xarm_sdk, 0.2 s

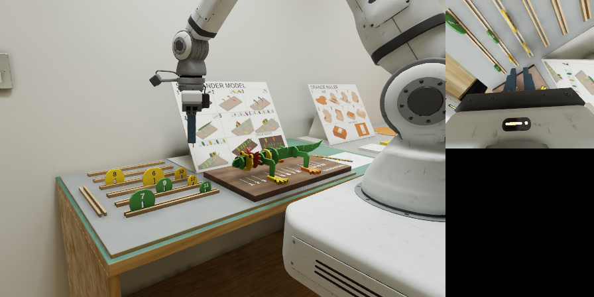R 535 118 136, 0 -1 -100, 86 -52 0, 14. Base. Camera -97 521 293, 76 -61 -24, -62 -78 2
arm.set_servo_cartesian([534.9, 117.9, 136.5, -180.0, 0.4, 58.9])
arm.set_gripper_position(108)
base.move(0.0, 0.0, 0.0)

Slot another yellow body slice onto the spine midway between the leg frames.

arm.set_servo_cartesian([546.4, 152.1, 135.2, -180.2, 0.0, 68.9])
base.move(0.2, 0.0, 0.0)
